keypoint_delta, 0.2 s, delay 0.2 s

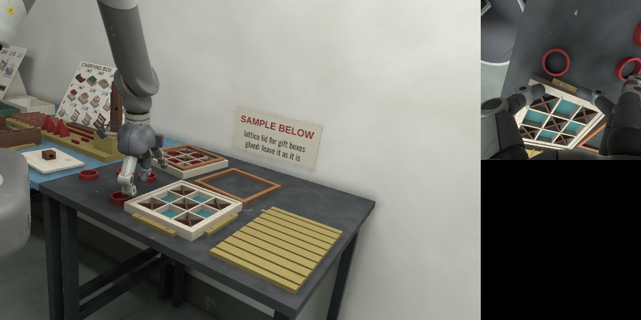R -226 400 904, 1 100 9, 12 -9 99, 55, tips 0 -40 163, 30 121 161, 0 38 164, -30 124 157. Camera 447, 4 31 95, 99 -11 0

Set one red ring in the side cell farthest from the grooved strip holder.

R457520499496500505504501494t500500500i500504496m500500500r500500500
